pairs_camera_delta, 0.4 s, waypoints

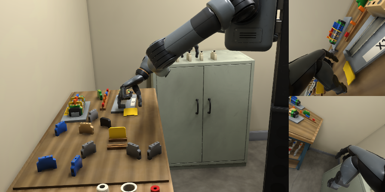R 275 -249 1824, 5 94 34, -92 -9 37, 47, tips 16 3 123, 27 89 125, 6 44 75, -13 40 67. L -68 37 1379, 4 99 -14, 99 -2 13, 53, tips 16 1 124, 28 -93 125, 6 -44 75, -13 -40 67. Base. Camera 546, -5 -94 -33

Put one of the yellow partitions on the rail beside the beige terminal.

R: position x=+0 y=+0 z=+0 grip=-1 thumb thumb_x=+0 thumb_y=+0 thumb_z=+0 index index_x=+0 index_y=+0 index_z=+0 middle middle_x=+0 middle_y=+0 middle_z=+0 ring ring_x=+0 ring_y=+0 ring_z=+0 | L: position x=+2 y=+33 z=+12 rotation rx=+0.0 ry=-0.6 rz=+0.3 grip=-1 thumb thumb_x=+2 thumb_y=-1 thumb_z=+0 index index_x=+0 index_y=+0 index_z=+0 middle middle_x=+0 middle_y=+0 middle_z=+0 ring ring_x=+0 ring_y=+0 ring_z=+0 | base forward=+0 left=+0 turn_left=+0.0
